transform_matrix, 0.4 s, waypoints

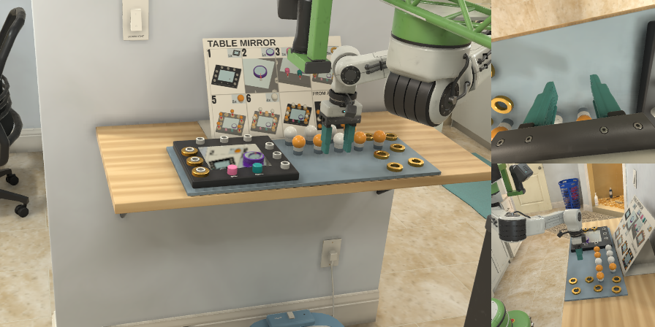R 741 -42 65, 0 0 -100, 0 100 0, 51. Base. Camera -710 668 730, 87 -28 -41, -28 -96 5
matrix: -1.000 -0.004 0.004 0.741 -0.004 1.000 0.003 -0.042 -0.004 0.003 -1.000 0.065; gripper: 0.051
base: 0.000 0.000 0.000

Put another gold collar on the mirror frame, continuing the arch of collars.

matrix: -1.000 -0.003 0.003 0.706 -0.003 1.000 0.001 -0.178 -0.003 0.001 -1.000 0.050
